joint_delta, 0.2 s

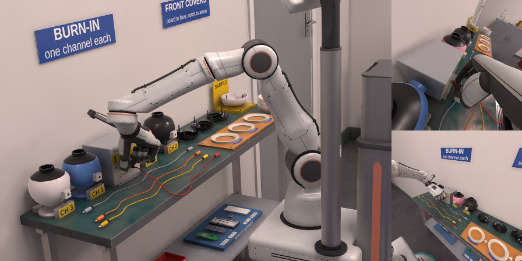R joints -33 16 96 -69 95 111, 606 159 848, 30 1 -95, 3 -100 0, 0, tips 25 60 154, 26 85 156, 9 64 89, -14 60 80, -31 60 72. Torso joints 293. Base. Camera -492 1557 1537, 49 -82 -31, -87 -49 -7

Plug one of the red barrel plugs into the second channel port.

R500501497499498501500t501510494i501490495m500500500r500500500l501500500 B500500500
